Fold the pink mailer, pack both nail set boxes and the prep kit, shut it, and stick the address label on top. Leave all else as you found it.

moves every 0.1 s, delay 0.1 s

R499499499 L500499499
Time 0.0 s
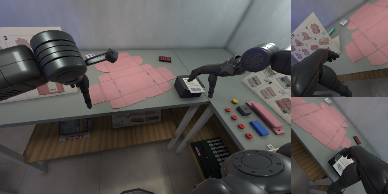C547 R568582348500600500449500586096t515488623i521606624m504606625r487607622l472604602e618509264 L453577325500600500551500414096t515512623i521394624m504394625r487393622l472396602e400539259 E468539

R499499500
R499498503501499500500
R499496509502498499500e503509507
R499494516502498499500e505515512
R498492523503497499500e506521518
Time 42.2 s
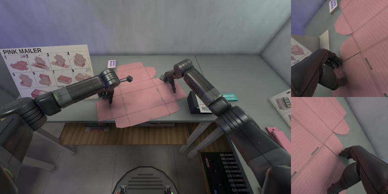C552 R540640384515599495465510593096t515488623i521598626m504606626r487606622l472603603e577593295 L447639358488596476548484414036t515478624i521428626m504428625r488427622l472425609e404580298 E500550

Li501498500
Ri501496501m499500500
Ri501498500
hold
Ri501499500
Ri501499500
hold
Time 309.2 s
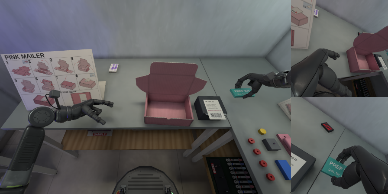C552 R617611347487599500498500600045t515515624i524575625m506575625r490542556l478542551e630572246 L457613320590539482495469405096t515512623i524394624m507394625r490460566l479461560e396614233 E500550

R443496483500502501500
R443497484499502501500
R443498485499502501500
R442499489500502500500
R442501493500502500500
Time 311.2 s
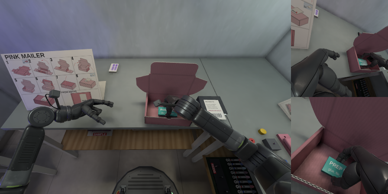C552 R528636336486599501510500600045t516514624i524575625m506575625r490543556l478542551e596608267 L457613320590539482495469405096t515512623i524394624m507394625r490460566l479461560e397614233 E500550

R501504500
hold
Rt500513499
hold
hold
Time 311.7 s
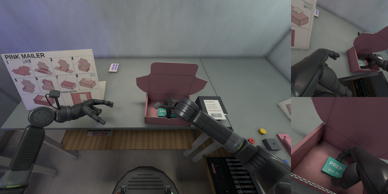C552 R528639336486599501510500600045t516514624i524575625m506575625r490543556l478542551e596609266 L457613320590539482495469405096t515512623i524394624m507394625r490460566l479461560e397614233 E500550

hold
R501499500
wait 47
Rt499512499i500494499m500494498
hold
hold
hold
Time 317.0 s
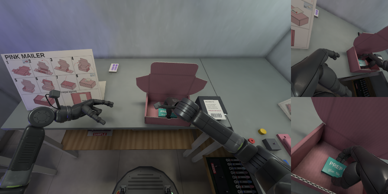C552 R528639336486599501510500600045t514514625i524574625m506574625r490543556l478542551e596609266 L457613320590539482495469405096t515512623i524394624m507394625r490460566l479461560e397614233 E500550

Rt502513498i499495499
hold
hold
hold
hold
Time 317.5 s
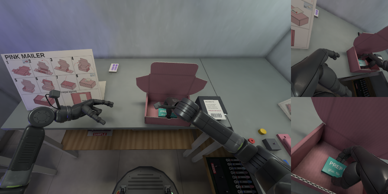C552 R528639336486599501510500600045t515515624i524575625m506575625r490543556l478542551e596609266 L457613320590539482495469405096t515512623i524394624m507394625r490460566l479461560e397614233 E500550

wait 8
Rt501509499i500496499m499495498
Rt500503500i500499500m500498500
Rt500499500i500501500m500501500
Rt500499500i500501500m500502500
Rt500499500i500502500m500502500
Rt500498500i500503500m500502500
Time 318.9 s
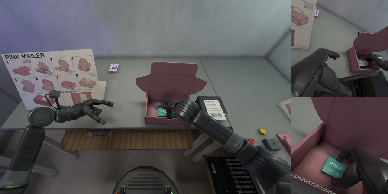C552 R528639336486599501510500600049t515513624i524576625m506576625r490543556l478542551e596609266 L457613320590539482495469405096t515512623i524394624m507394625r490460566l479461560e397614233 E500550

Rt500495500i500507500m500507500r500499501l500499501
Rt500495500i500508500m500508500r500500503
Rt500497500r500499504l500499504
Rr500499503
Rr500497504l501499506
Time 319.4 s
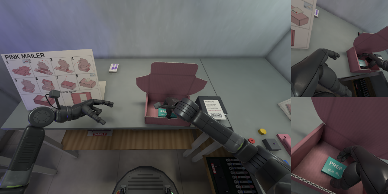C552 R528639336486599501510500600062t515508624i524585625m506584625r490543559l478540552e596609266 L457613320590539482495469405096t515512623i524394624m507394625r490460566l479461560e397614233 E500550

Rr500498504
Rt500501500l501499504 L501499501500501501500
Rr500500502 L501498506502502510500
R501496500r500500502 L501498512505503519500
R501477501r500500502 L502497515506504524500
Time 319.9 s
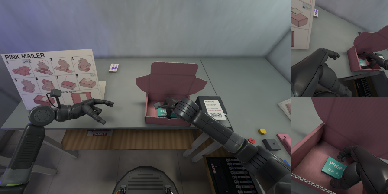C552 R528639336486599501510500600062t515508624i524585625m506585625r490540564l479539559e596609266 L457613321588544481495469405096t515512623i524394624m507394625r490460566l479461560e395614236 E500550

R501456501 L503497514505504524500
R500445500 L502497514505504524500
R503445499 L502498514506504524500
R516453499500501500500e509482516 L503498514506504525500
R531465499 L504498513506504524500
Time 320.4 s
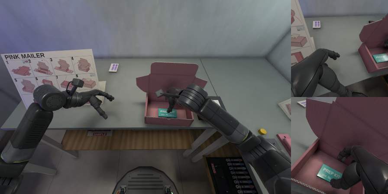C552 R529618336486599502510500600062t515508624i524585625m506585625r490540566l479539559e595604274 L457613329559579483499479402096t515512623i524394624m507394625r490460566l479461560e390607254 E500550

R546479498500502501500 L504498513506504524500
R554492497500502502500 L504498513506504524500
R556499496500502502500 L505498513506503524500
R555499497500502502500 L504499513506504524500
R555499497500502502500 L503500513506504524500
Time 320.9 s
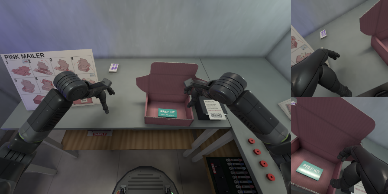C552 R552608334484599503513500599062t515508624i524585625m506585625r490540566l479539559e613594263 L457614336517598490499490400096t515512623i524394624m507394625r490460566l479461560e395601272 E500550

R555500498500503502500 L503501515505504524500
R556500498500503502500 L505501523505504521500
R555499501500503502500 L505502532504503516500
R551498512501503502500 L505502539503502508500
R546499524501503502500 L505501544
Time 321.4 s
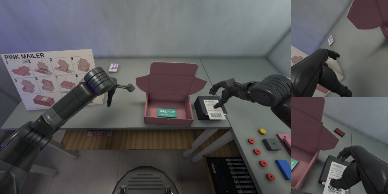C552 R582608333480598503518500598062t515508624i524585625m506585625r490540566l479539559e629578242 L458614348477597500494499400096t515512623i524394624m507394625r490460566l479461560e404596287 E500550

R538500535500503502500 L504501545500500498500
R531500543500504501500 L505501545500500497500
R517502548501504501500 L505501544501500496500
R504503551501503500500 L504501541501500496500
R493504553500503500500 L502500525
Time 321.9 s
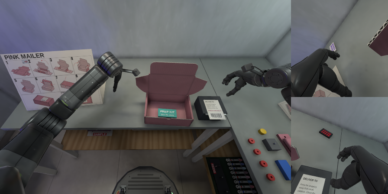C552 R601609352476597505524500597062t515508624i524585625m506585625r490540566l479539559e625580251 L461615372477597501494499400096t515512623i524394624m507394625r490460566l479461560e415592297 E500550

R488503550500503499500
R489501531 L499499500
R494499510
hold
hold
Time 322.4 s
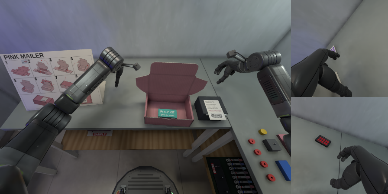C552 R599611372476597506527501596062t515508624i524585625m506585625r490540566l479539559e615585270 L463616378479598501493500400096t515512623i524394624m507394625r490460566l479461560e418590298 E500550

hold
hold
R497498499
R497498498 L498499498
R497498498
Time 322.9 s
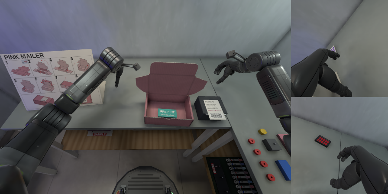C552 R599611372477597506527500596062t515508624i524585625m506585625r490540566l479539559e615585270 L463616379479598501494500400096t515512623i524394624m507394625r490460566l479461560e418590299 E500550

hold
hold
hold
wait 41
R498499499 L498499499 B500499500
R496499499 L496499499 B501498500
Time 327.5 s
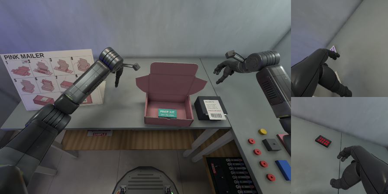C552 R598611372477597506527500596062t515508624i524585625m506585625r490540566l479539559e615585270 L462616378479598501494500400096t515512623i524394624m507394625r490460566l479461560e418590299 E500550

R494499499 L494499498 B501496499
R491498499 L491499498 B501493499
R489498498 L489499497 B501491499
R488499497 L488498496 B502490498
R486499497500499500500 L486499496500499500500 B502488498
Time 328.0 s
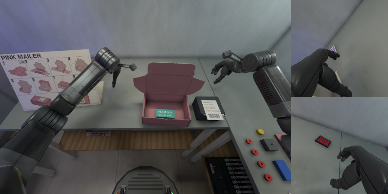C552 R594610371477597506527500596062t515508624i524585625m506585625r490540566l479539559e614586271 L458616378479598501493500400096t515512623i524394624m507394625r490460566l479461560e415590297 E500550

R484499498 L484500496 B503487498
R483499498 L483499495e486498494 B503486498
R483499498 L482498496 B503485498
R482498497 L482499496 B503485498
R481498496 L482499495 B503485497
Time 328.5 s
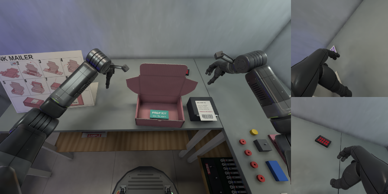C552 R586611371477597506526500596062t515508624i524585625m506585625r490540566l479539559e611588272 L450616376479598501494500400096t515512623i524394624m507394625r490460566l479461560e408590294 E500550

R481499497500499500500 L481499495500499500500 B502485497
R482499497 L482499495 B502485498
R483498497 L483499495 B503486498
R484498498 L484499496 B503487498
R486499499 L485500497 B502488498
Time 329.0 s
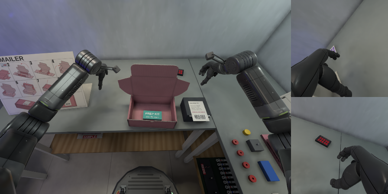C552 R576610370476597506525500597062t515508624i524585625m506585625r490540566l479539559e609590274 L440616374479598501495500400096t515512623i524394624m507394625r490460566l479461560e401590290 E500550

R487499498 L487499496 B502489499
R488498497 L489498496 B502491499
R491499498500499500500 L492499497 B501493499
R493499498 L493499498 B501495499
R496498498 L495499498
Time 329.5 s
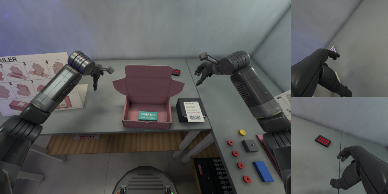C552 R571611369476597506525500597062t515508624i524585625m506585625r490540566l479539559e607591275 L435616373479598501495500400096t515512623i524394624m507394625r490460566l479461560e398590287 E500550

B500499500
hold
hold
hold
hold
hold
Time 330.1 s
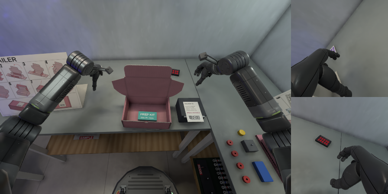C552 R570611369476597506525500597062t515508624i524585625m506585625r490540566l479539559e607591275 L434616373479598501495500400096t515512623i524394624m507394625r490460566l479461560e397590287 E500550

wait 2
R500498499 L500498499
Re500502502 Le500502502
R500498499e501505503 L500498499e499505503
Re501508505 Le499508504
R499497499e502509506 Le499509506
Re502510507 L499497499e498511507
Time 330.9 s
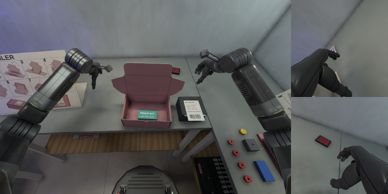C552 R570607368476597506525500597062t515508624i524585625m506585625r490540566l479539559e607590275 L434613372479598501495500400096t515512623i524394624m507394625r490460566l479461560e397589287 E500550

Re502512508 Le498512508
Re502513509 Le498513509
Re502514510 Le499514510
Re502514511 Le499514510
Re502514511 Le499514511
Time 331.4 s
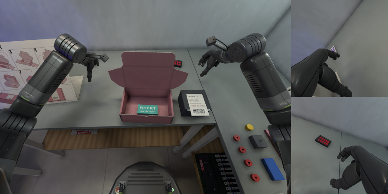C554 R570597364476597506525500597062t515508624i524585625m506585625r490540566l479539559e609586275 L434602367479598501495500400096t515512623i524394624m507394625r490460566l479461560e396585287 E500550

R500498499e502514512 Le499515512
Re501515513 Le500515513
Re501515513 Le500515513
Re501513512 L500499499e500513512
R500499499e501511510 Le500511510
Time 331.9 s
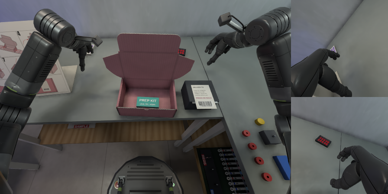C557 R570583358476597506525500597062t515508624i524585625m506585625r490540566l479539559e610581275 L434588361479598501495500400096t515512623i524394624m507394625r490460566l479461560e396580287 E500550

Re500509509 L500499499e501509509
R500500499e500508507 Le501508507
Re500506506
R500500499 L500501499
hold
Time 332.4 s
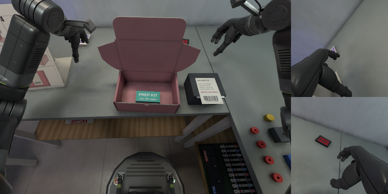C560 R570575353476597506525500597062t515508624i524585625m506585625r490540566l479539559e610577275 L434580356479598501495500400096t515512623i524394624m507394625r490460566l479461560e396576286 E500550

L500499499
hold
hold
hold
hold
hold
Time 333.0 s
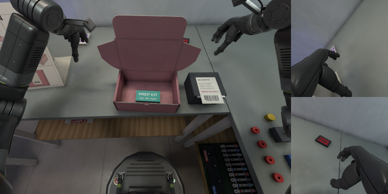C560 R570575353476597506525500597062t515508624i524585625m506585625r490540566l479539559e610577275 L434580356479598501495500400096t515512623i524394624m507394625r490460566l479461560e396576286 E500550

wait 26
R499498499e507492498
Re515482495
Re518476493
Re517475492
Re516474492
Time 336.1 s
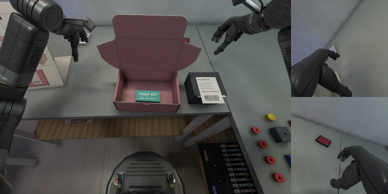C560 R570574353477597506524500597062t515508624i524585625m506585625r490540566l479539559e615570273 L434580356479598501495500400096t515512623i524394624m507394625r490460566l479461560e396576286 E500550

Re514475492
Re511476493
Re509476494
Re508477495
R500499499e506481496
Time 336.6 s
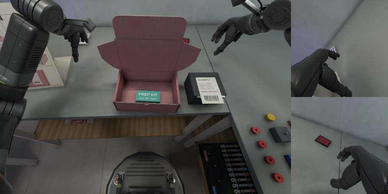C560 R570575353476597506525500597062t515508624i524585625m506585625r490540566l479539559e622557269 L434580356479598501495500400096t515512623i524394624m507394625r490460566l479461560e396576286 E500550

R500499499e503490498
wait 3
L499499499
hold
hold
Lt500501500i500499500
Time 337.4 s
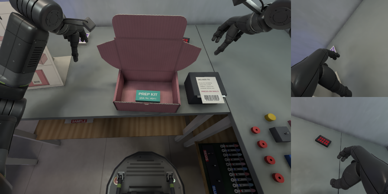C560 R570574353476597506525500597062t515508624i524585625m506585625r490540566l479539559e624551267 L434579356479598501495500400096t515512623i524394624m507394625r490460566l479461560e396576286 E500550

Lt500505498i499493497m499496498r500500503
Lt497513493i499485491m499489493r499495523l501503509
Lt500519488i498481488m498483489r496465546l498486536
Lt499519487i498482487m498484488r493424539l493446543
Lt501511491i499487489m498488491r497417514l490417516
Lt501505494i500492491m499492493r501444492l492429487
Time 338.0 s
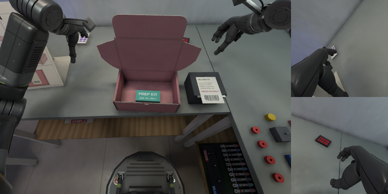C560 R570574353476597506525500597062t515508624i524585625m506585625r490540566l479539559e624551267 L434580356479598501495500400096t514533610i521374613m504376613r485408616l474430605e395576286 E500550

Lt501502497i500497495m500495496r503479491l498469482
Lt500501498r502493496l501492492
R497500505t500496500i500504500m500505500 L498500506500500501500t500496504i500509507m500505505r501504504l502507506
R491504520500501500500t500495500i500505500 L494504523500500505500t500490508i500512510m500511509r500511509l501510509
R487508533 L491507537500500508500t500488509i500512510m500512510r500512510
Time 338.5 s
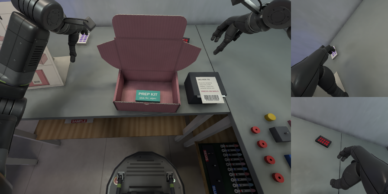C560 R569575355476597506525500597066t515507624i524587625m506588625r490540566l479539559e623552269 L433580359478597501496500400096t515534609i521374611m504373611r487373608l471383592e396576287 E500550

R484510539501501501500 L490509543501499508500t500490508i500512509m500513509r500512509l500504503
R485509538 L490508543501499508500t500493505i500506504m500505504r500506504l500502501
R484509537501502500500 L488508541502500509500t500496502i500506503m500506503r500505503
R484509537501502500500e471500527 L486508540502501509500t500496502l500499499
R483509537 L484509540502501508500i500503501
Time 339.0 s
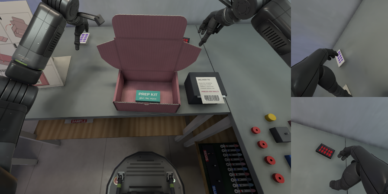C560 R561581375475597506527501596071t515504624i524590625m506590625r490540566l479539559e611555283 L427585381463593501496499400096t515520619i521388621m504387621r487387618l472394601e404571294 E500550

R483509538501501500500 L482509540503501507500t500493502i500508503m500505502
R483511537501502500500 L482511539503501507500t500504498i499500500m500500501
R483510535 L481510537503501506500t501500500i500498499l499498498
R484508533 L482510533503501504500t500501500
R486507529 L482510529502501503500t500498501
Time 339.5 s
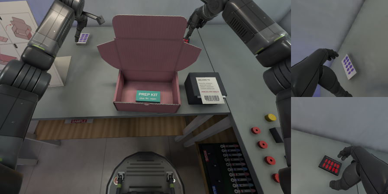C560 R552587396475597507529501596071t515504624i524590625m506590625r490540566l479539559e593555296 L417591403452588504495502400096t515519620i521390622m504389623r487388619l473394601e416564302 E500550

R491504518 L488506517
L496501505l500498498
hold
R501498498501501500500 L501498498
Ll499495497
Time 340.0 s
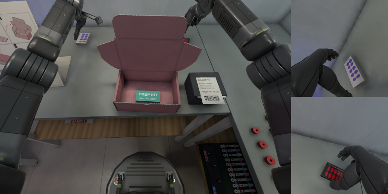C560 R549589403475597508529500596071t515504624i524590625m506590625r490540566l479539559e582554301 L413593409451587505494503400096t515517620i521389621m504388623r487388619l473396602e424558305 E500550

hold
Ll499497498
Ll499499499
L501498497
R502498497 L501497496l500499499
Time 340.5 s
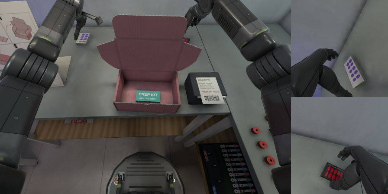C560 R549589403475597508529500596071t515504624i524590625m506590625r490540566l479539559e582554301 L414593409451587505494503400096t515517620i521389621m504388623r487388619l472392599e424558305 E500550

L501498497
hold
hold
hold
R501513501500498500500 L499509500
R502526503500495500500 L498520502
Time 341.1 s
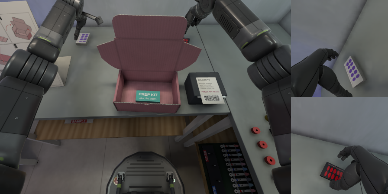C560 R550589402475597508529500596071t515504624i524590625m506590625r490540566l479539559e583554301 L414593409451587505494503400096t515517620i521389621m504388623r487388619l472391599e423559305 E500550

R502528503 L498523502
R501520502500498500500 L499517501
R500517499 L500513498
R500513498 L500511497
R500508498 L500507497
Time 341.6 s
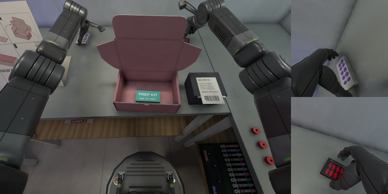C560 R551601404475597506524500597071t515504624i524590625m506590625r490540566l479539559e581559301 L413603410451587505494503400096t515517620i521389621m504388623r487388619l472391599e427560305 E500550

L500502498
hold
hold
Rt500503500i500496500m500497500 Lt500498502i500501501m500504502r500504502l500503502
Rt500505500i500494500m500495500 Lt500495502i500504502m500506502r500506502l500505504
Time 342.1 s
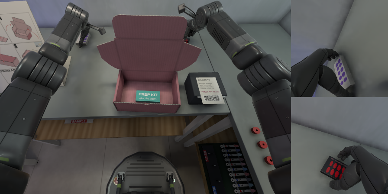C560 R551604404475597506524500597071t515504624i524590625m506590625r490540566l479539559e580561301 L413606411451587505494503400096t515517620i521389621m504388623r487388619l472391599e428561306 E500550

Rt500505500i500494500m500495500 Lt500494503i500504503m500506502r500506502
Rt500505500i500494500m500495500 Lt500493502i500505502m500506500r500505501l500504502
Rt500504500i500495500m500495500 Lt500496501i500504502m500504500r500505501l500504502
Rt500504500i500495500m500495500 Lt500495501m500505500r500506500l500502501
Rt500504500i500495500m500495500 Lt500493501i500502501m500506500r500505500l500499500
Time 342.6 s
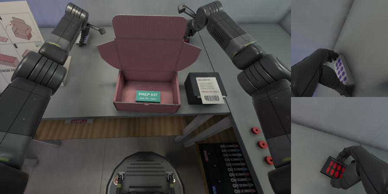C560 R551604404475597506524500597057t515510624i524581625m506583625r490540566l479539559e580561301 L413606411451587505494503400096t515511623i521395624m504397625r488396622l472398603e428561306 E500550

Rt500499500i499500500m500495500 Li500503501m500506500r500504500
Rm500495500 Lt500500501i500503501m500506500r500505500l501500500
Rt500505500i499498500m500499500 Lt501496503i500502501m500502501r500503500l500505503
Rt501512499i500495500m500498499r500501498l500501498 Lt501490503i500504501m500502500r500501500l500506503
Rt501517499i500493500m500496499r500500497l501500497 Lt501485503i500505501m500502500
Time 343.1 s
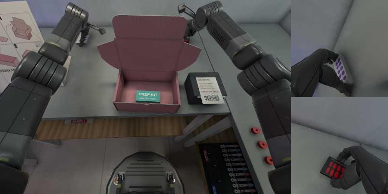C560 R551604404475597506524500597054t515509624i523580625m506578626r490540566l479539559e580561301 L413605411451587505494503400094t515509624i521397625m504402625r488404622l472398604e428561306 E500550

Rt501514499r500500497l501500497 Li500505501m500503500
Rt500514498i499492499m500492498r500500497l501500497 Li500505501m500504500r500501500l500501501
Ri499491499r500500497 Lt500489502
Rr500500497l500500498 Li501504501m500504500
Rr500500497l500500498
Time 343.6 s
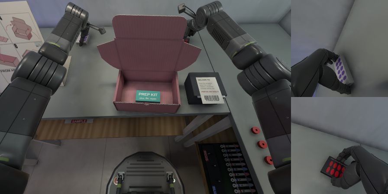C560 R551604404475597506524500597051t515513624i523579625m506578625r490540561l479539555e580561301 L413605411451587506494503400089t515505625i520399626m504403625r488404622l472404606e428561306 E500550

R500496499 L500498496
R500482498t501514499i500493499m500493499r500501497l500501498e502490502 L502484494
R501467496e506483501 L505468491
R506461490 L511463484t500490501i500504501l500499500
R511463484i499493499r500501499l500501499 L515467477500500499500t500495500m500501500r500501500e479503493
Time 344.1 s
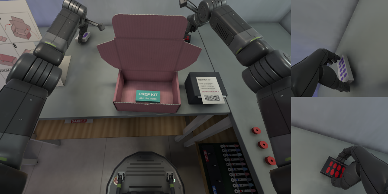C560 R551597403475597506524500597051t515512624i524578625m506578625r490541557l479540552e582557300 L414599409451587506494503400076t515497627i521405627m504406625r488405622l472405607e424561304 E500550

R514468478 L517475471499500497500t500497500e478506491
R515473474 L517479468498499495500t500509498i500494498m500505500r500505500l500503501
R517480471t502514498r499502499l500501499 L516483466498499492500t500508498i500494498m500505500l500502501
R519486468500499500500 L516485464498499491500i500494498m500505500r500505500l500502501
R519490466 L514486464497499491500t500501499i500495498m500505500r500505500l500506502
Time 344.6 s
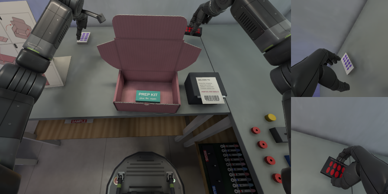C560 R558581392475597507525499597051t515512624i524578625m506578625r490542556l478541551e597553294 L423586394457590505495503400075t515498625i521406627m504410625r488409622l472406608e411566299 E500550

R515492472 L511489471498499492500t500498499i500495498m500505500r500505500l500504501
R508496485 L506494485t500497500i500495498m500505500r500505500l500504501
L501499496t500496500i500491498m500505500r500505500l500505500
R499500500 Lt500495500m500505500r500505500l500506500
Lm500505500r500505500l500505500
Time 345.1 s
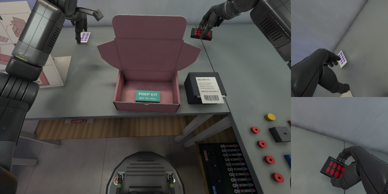C560 R564578381475597507524499597051t515512624i524578625m506578625r490543556l478542551e607554287 L427582383466594502496501400071t515497625i521404627m504418625r488416622l472413609e406569296 E500550

Lt500496500m500505500r500505500l500505500
Lt500495500m500505500r500505500l500505500
Lt500495500m500505500r500505500l500505500
Lt500495500m500505500r500505500l500505500
Lt500496500m500505500r500505500l500505500
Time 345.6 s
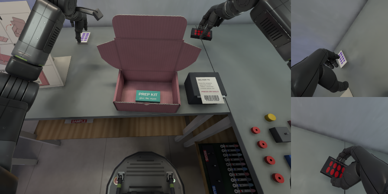C560 R564578381475597506524500597051t515512624i524578625m506578625r490543556l478542551e607554287 L427582383466594502496501400063t515490624i521399626m504426625r488424622l472422609e406569296 E500550

Lt500496500m500505500r500505500l500505500
Lt500496500m500505500r500505500l500505500
Lt500496500m500505500r500505500l500505500
Lt500496500m500505500r500505500l500505500
Lt500496500m500505500r500505500l501505500
